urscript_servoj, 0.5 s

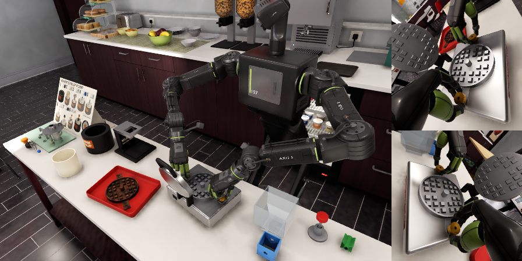R joints 66 44 -80 101 68 -48 6, 500 -103 883, 0 1 -100, 63 78 1, 19, tips 15 30 124, 24 65 125, 6 63 125, -10 40 59, -21 40 53. L joints 86 43 -106 101 73 -37 14, 499 105 886, 0 2 -100, -63 78 1, 19, tips 15 -30 124, 23 -65 125, 6 -63 125, -10 -40 61, -21 -39 55. Torso joints 442. Base. Camera 991 569 1626, -54 -64 -54, -72 69 -8
servoj([1.1503, 0.7721, -1.4004, 1.7581, 1.1912, -0.8453, 0.1068]) # right
rq_move(204) # right
set_thumb([0.015, 0.030, 0.124]) # right
set_index([0.024, 0.065, 0.125]) # right
set_middle([0.006, 0.063, 0.125]) # right
set_ring([-0.010, 0.040, 0.059]) # right
set_little([-0.021, 0.040, 0.053]) # right
servoj([1.4928, 0.7516, -1.8442, 1.7648, 1.2824, -0.6420, 0.2412]) # left
rq_move(205) # left
set_thumb([0.015, -0.030, 0.124]) # left
set_index([0.023, -0.065, 0.125]) # left
set_middle([0.006, -0.063, 0.125]) # left
set_ring([-0.010, -0.040, 0.061]) # left
set_little([-0.021, -0.039, 0.055]) # left
set_torso([0.442])
set_base([0.000, 0.000, 0.0000])

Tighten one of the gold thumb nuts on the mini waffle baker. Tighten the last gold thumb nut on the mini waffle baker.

servoj([1.0568, 0.6899, -1.3334, 1.9116, 0.6341, -1.2199, 1.0183]) # right
rq_move(244) # right
set_thumb([0.017, 0.045, 0.119]) # right
set_index([0.022, 0.056, 0.122]) # right
set_middle([0.006, 0.057, 0.122]) # right
set_ring([-0.010, 0.042, 0.056]) # right
set_little([-0.021, 0.041, 0.051]) # right
servoj([1.3618, 0.6658, -1.6258, 1.4552, 1.9402, -0.9437, -0.9496]) # left
rq_move(244) # left
set_thumb([0.016, -0.045, 0.120]) # left
set_index([0.022, -0.056, 0.122]) # left
set_middle([0.006, -0.055, 0.122]) # left
set_ring([-0.010, -0.041, 0.058]) # left
set_little([-0.021, -0.040, 0.053]) # left
set_base([0.000, 0.000, 0.0001])
